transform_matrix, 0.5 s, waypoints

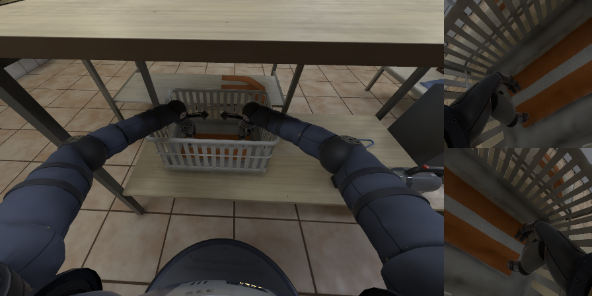R 674 -63 345, -24 0 -97, 97 1 -24, 54, tips 15 12 124, 24 81 125, 6 81 125, -10 41 63, -21 39 59. L 671 184 345, -24 0 -97, -97 0 24, 55, tips 15 -12 124, 24 -82 125, 6 -81 125, -10 -40 66, -21 -39 59. Base. Head 3 50. Camera 127 4 938, 64 3 -77, 5 -100 0
right matrix: -0.006 0.970 -0.243 0.674 1.000 0.006 0.000 -0.063 0.002 -0.243 -0.970 0.345; gripper: 0.054; thumb: 0.015 0.012 0.124; index: 0.024 0.081 0.125; middle: 0.006 0.081 0.125; ring: -0.010 0.041 0.063; little: -0.021 0.039 0.059
left matrix: 0.000 -0.971 -0.240 0.671 -1.000 -0.001 0.002 0.184 -0.002 0.240 -0.971 0.345; gripper: 0.055; thumb: 0.015 -0.012 0.124; index: 0.024 -0.082 0.125; middle: 0.006 -0.081 0.125; ring: -0.010 -0.040 0.066; little: -0.021 -0.039 0.059
base: 0.000 0.000 0.000
head: 0.054 0.874

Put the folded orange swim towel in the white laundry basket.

right matrix: -0.007 0.972 -0.235 0.669 1.000 0.007 0.000 -0.063 0.002 -0.235 -0.972 0.360; gripper: 0.052; thumb: 0.015 0.013 0.124; middle: 0.007 0.081 0.125; ring: -0.010 0.041 0.066
left matrix: 0.001 -0.972 -0.236 0.667 -1.000 -0.001 0.001 0.185 -0.002 0.236 -0.972 0.359; gripper: 0.052; thumb: 0.015 -0.013 0.124; index: 0.024 -0.081 0.126; ring: -0.010 -0.041 0.066; little: -0.021 -0.039 0.060
